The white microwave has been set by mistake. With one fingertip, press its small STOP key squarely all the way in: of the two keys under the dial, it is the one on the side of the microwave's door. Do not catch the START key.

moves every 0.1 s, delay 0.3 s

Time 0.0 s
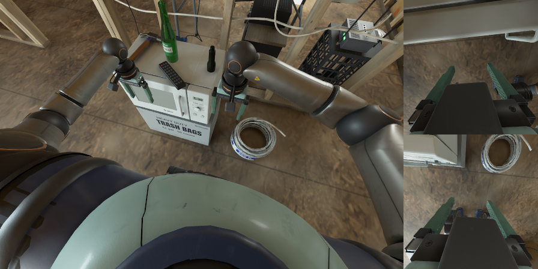C566 R524623325500600499595500470080e583570285 L438643358501600500595499469080e405589295

hold
Le496494502
Le490486504
Le487480506
L500499501e488478507
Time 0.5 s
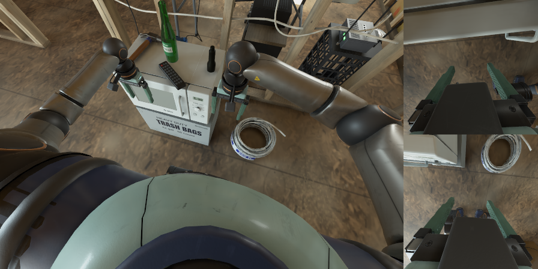C566 R524623325499600499595500470080e583570285 L438643358501600500595499469080e405589295

Le489478507
Le491479507
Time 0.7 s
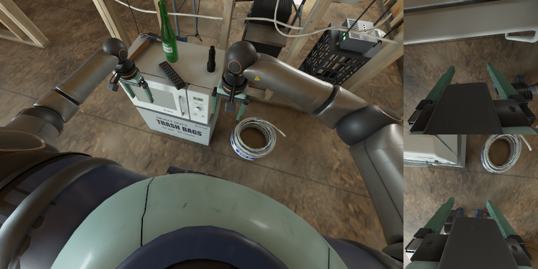C566 R524623325500600499595500470080e583570285 L438643358500600500595500469080e403587296

Le492480506
Le494481506
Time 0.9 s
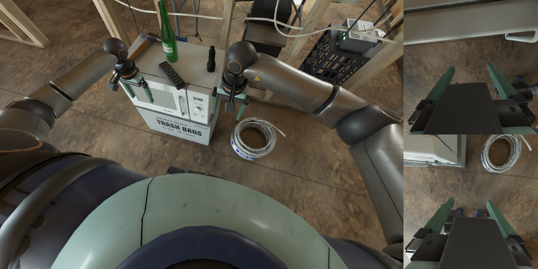C566 R524623325500600499595500470080e583570285 L438643358500600500595500469080e400582297

Le495482506
Le496482506
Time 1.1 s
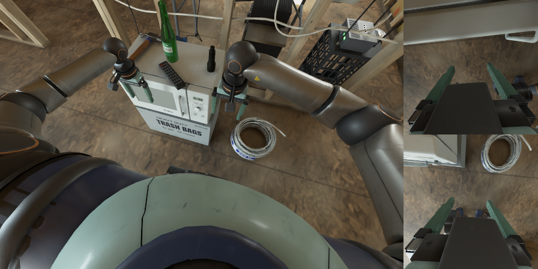C566 R524623325500600499595500470080e583570285 L438643358500600500595500469080e398577299

Le497483505
Le498484505
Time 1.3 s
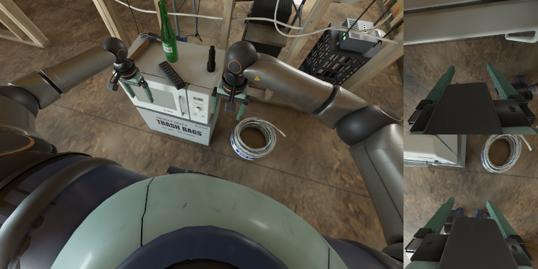C566 R524623325500600499595500470080e583570285 L438643358500600500595500469080e397573300

Le499486505
Le499485505
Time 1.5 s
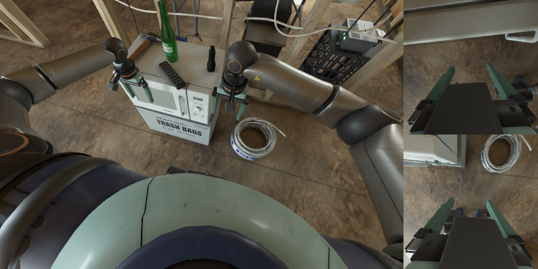C566 R524623325500600499595500470080e583570285 L438643358500600500595499469080e396569301

Le500484506
Le500485505
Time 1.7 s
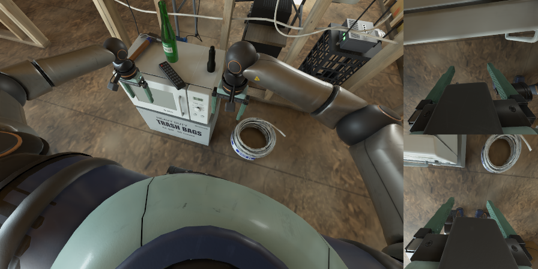C566 R524623325500600499595500470080e583570285 L438643358500600500595499469080e396566303

L501500500e501486505
L502501500501500499460e500488503
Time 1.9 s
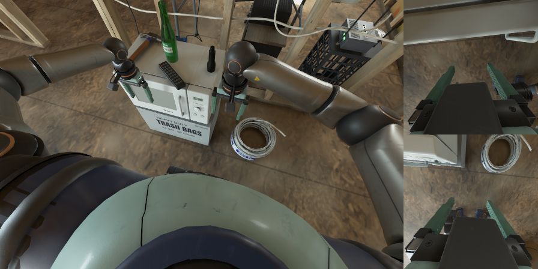C566 R524623325500600499595500470080e583570285 L438643358500600499595499470080e396563304

L507504500505501496460e496495497
L512508498508501493460
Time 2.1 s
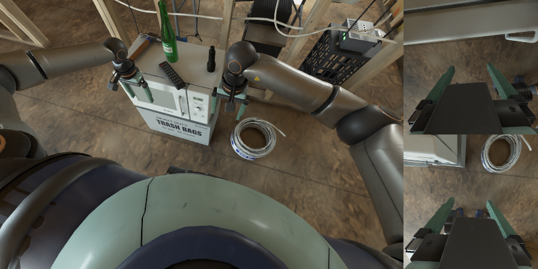C566 R524623325500600499595500470080e583570285 L438643358500600500595499470080e396559305

L518511495511502491460
L522512494513503489460
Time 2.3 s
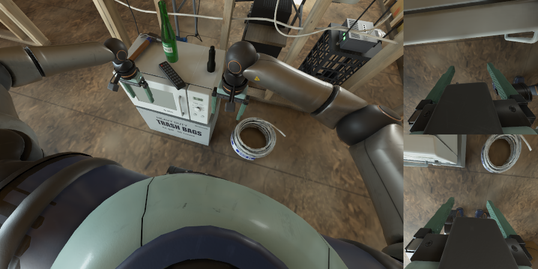C566 R524623325500600499595500470080e583570285 L439644358502600501595499469076e396557306

L524512492514503488460
L524513491514503489460
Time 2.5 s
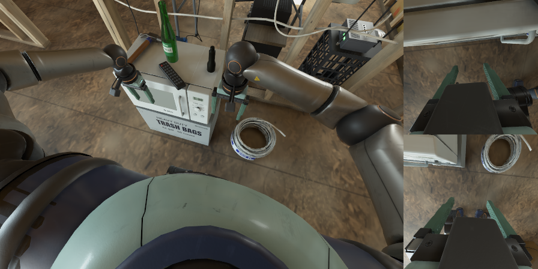C566 R524623325500600499595500470080e583570285 L442646357508599508595495468058e394557304

L525513490515503489465
L526513490515503489500
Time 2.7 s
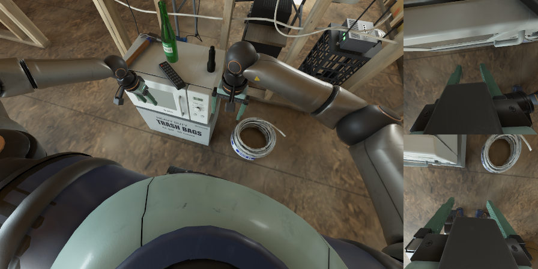C566 R524623325499600499595500470080e583570285 L447648356516597518593491466040e392558301

L526513490515503490500
L525513492515503491500
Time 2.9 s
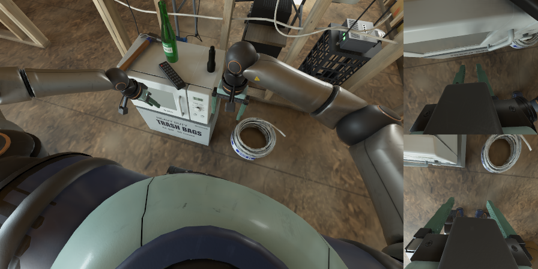C566 R524623325499600499595500470080e583570285 L452651354524593527592487462022e390559299

L524512493515503492500
L523512495515503493500
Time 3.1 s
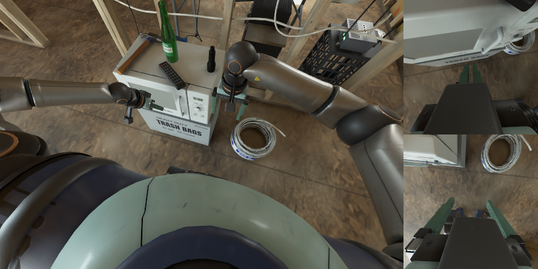C566 R524623325499600499595500470080e583570285 L458654351532587537590484459004e389561296

L523512497516503493500
L522513498517502493500
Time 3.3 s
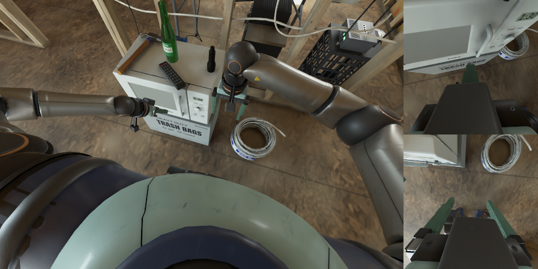C566 R524623325499600499595500470080e583570285 L463657349539580545588483455000e389565295

L520513500516501494500
L519513501516500495500e516542473
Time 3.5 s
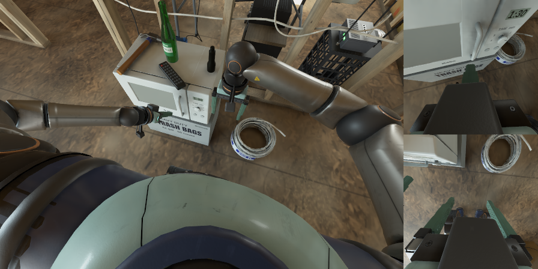C566 R524623325499600499595500470080e583570285 L470660348545570555585484450000e391575290

L518512504517499495500e520540474
L517512505517499495500e525539473
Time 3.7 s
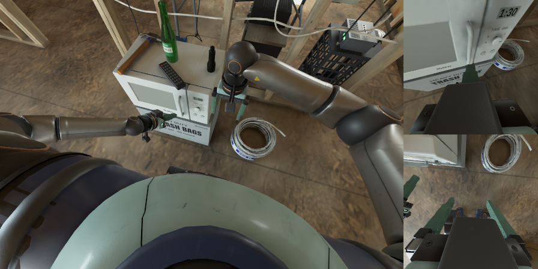C566 R524623325499600499595500470080e583570285 L473662348548563561584485448000e392580287

L517513505516498496500e530535476
L517514504516497496500
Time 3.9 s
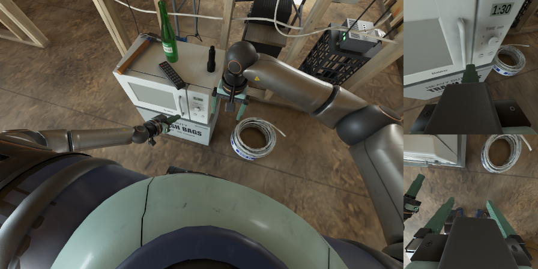C566 R524623325499600499595500470080e583570285 L477665349550554568584488447000e395589282

L519513504517497495500
L520512503517497495500
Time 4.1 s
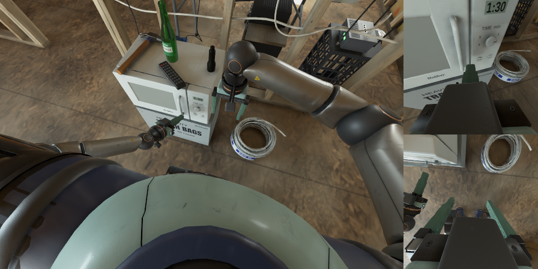C566 R524623325499600499595500470080e583570285 L480668350551543574584491447000e400597276

L519510502515497495500
L517510501513497496500
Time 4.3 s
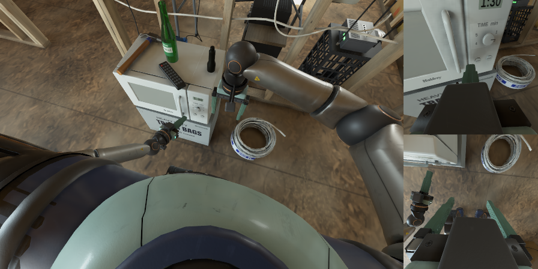C566 R524623325500600499595500470080e583570285 L484671351550532580586495449000e407604272

L514509500510497497500
L510506499507498497500
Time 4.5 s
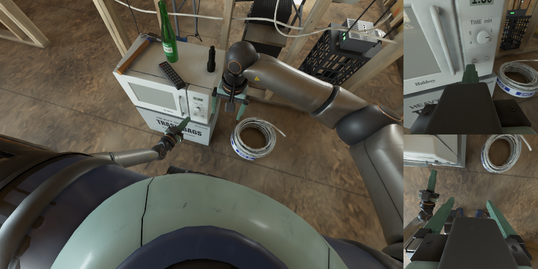C566 R524623325500600499595500470080e583570285 L488674351549520585587497450000e416609273

L505503500
L501501500501500500500
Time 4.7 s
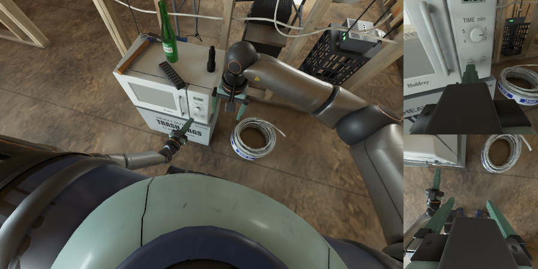C566 R524623325500600499595500470080e583570285 L492676352548510587588499452000e426612274

hold
hold
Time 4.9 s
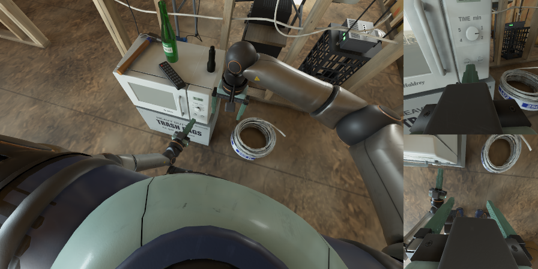C566 R524623325500600499595500470080e583570285 L494677351547505588588499453000e433614275

hold
hold
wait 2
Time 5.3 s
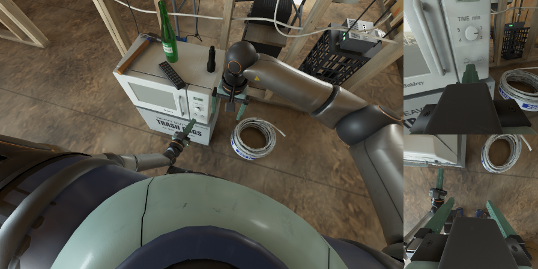C566 R524623325500600499595500470080e583570285 L494677351547505588588500453000e434614275

Le499498507
L500500501
L501499504500499500500
L502499504500498500500e504500505
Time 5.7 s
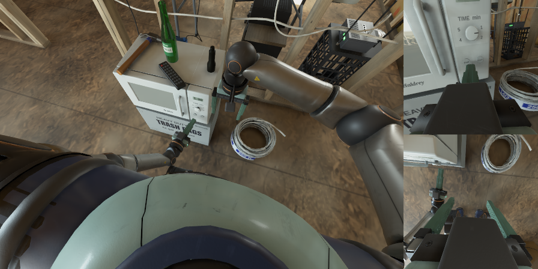C566 R524623325500600499595500470080e583570285 L494677351547505588588500453000e434614275

L502499505500497500500
L502499506500497500500
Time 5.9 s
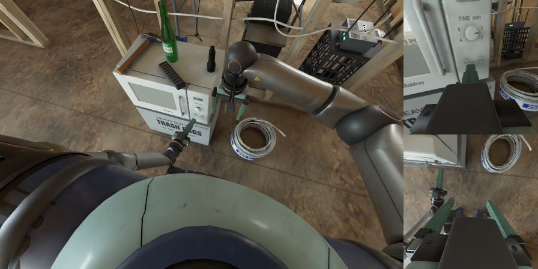C566 R524623325500600499595500470080e583570285 L494677352547505588588500453000e434614277

L502500505500497500500
L502500505500497500500
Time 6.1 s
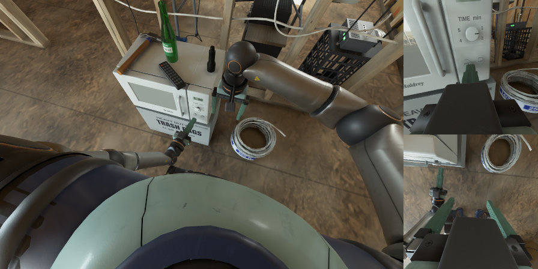C566 R524623325500600499595500470080e583570285 L494677353545505589589500455000e435613278

L502500505500498500500
L501499506500498500500
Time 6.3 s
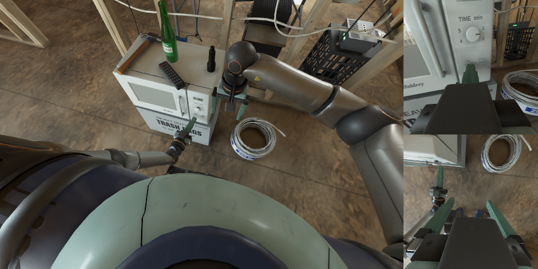C566 R524623325500600499595500470080e583570285 L495676354543505590590500457000e436614278

L501500506500498500500e505499506
L502500505e506499507
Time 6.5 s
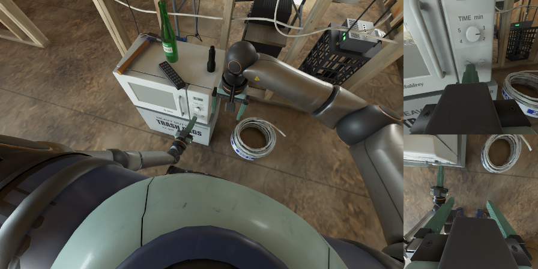C566 R524623325500600499595500470080e583570285 L495676355541505591591500459000e437614278

L502500505500499500500
L502500505
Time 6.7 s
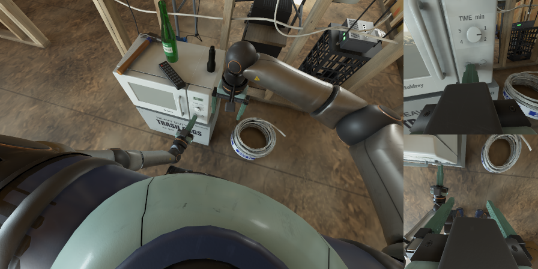C566 R524623325500600499595500470080e583570285 L495676356540505591592500460000e438614279

L502500506
L502500507
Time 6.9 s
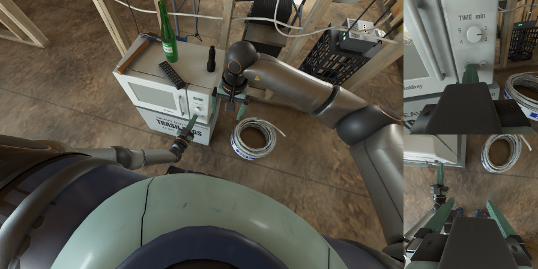C566 R524623325500600499595500470080e583570285 L496676357539505592592500461000e440613280

L500500500
hold
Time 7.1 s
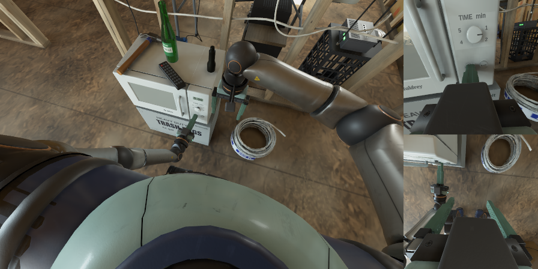C566 R524623325500600499595500470080e583570285 L496677358539505592592500461000e441613280

hold
hold
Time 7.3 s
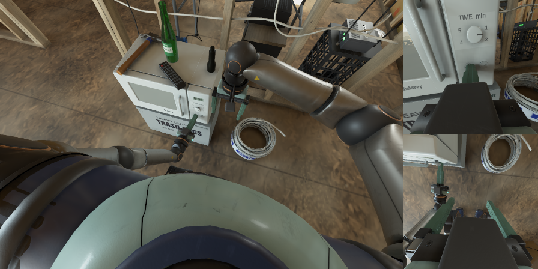C566 R524623325500600499595500470080e583570285 L496677358539505592592500461000e441614281

hold
hold
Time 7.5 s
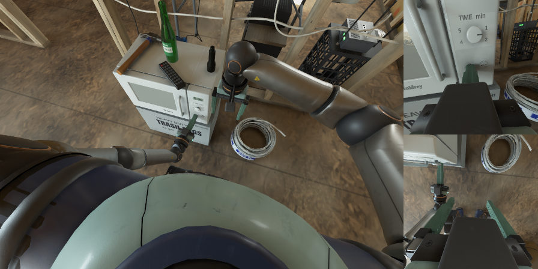C566 R524623325500600499595500470080e583570285 L496676358539505592592500461000e441614280

L499500498
L498500494500501500540
L497500489500503500540
L496500484500506500540
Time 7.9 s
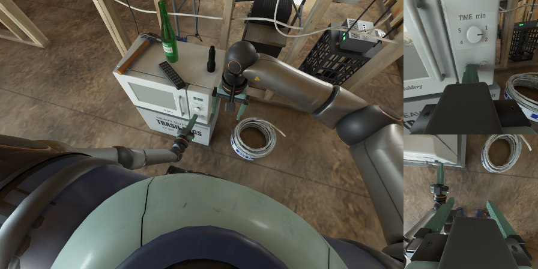C566 R524623325500600499595500470080e583570285 L496676358539505592592500461000e441613280

L493500478500510500540
L491500473500512500540
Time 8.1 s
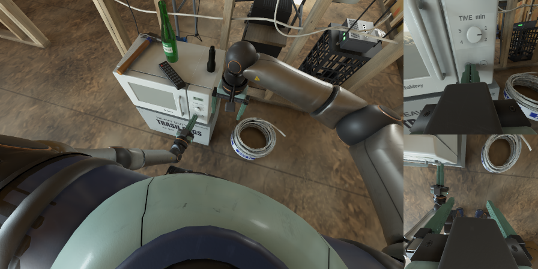C566 R524623325499600499595500470080e583570285 L495676356540505592592500460006e439613280

L493500476500511500540
L495500482500508500540
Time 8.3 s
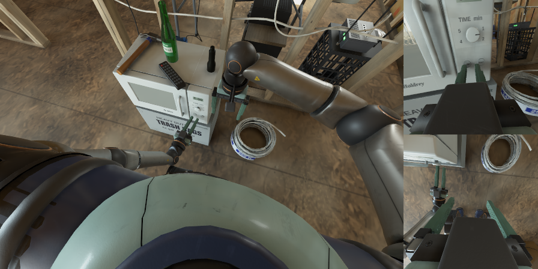C566 R524623325499600499595500470080e583570285 L494676352545505589589500455024e436613279

L497500490500504500534
hold
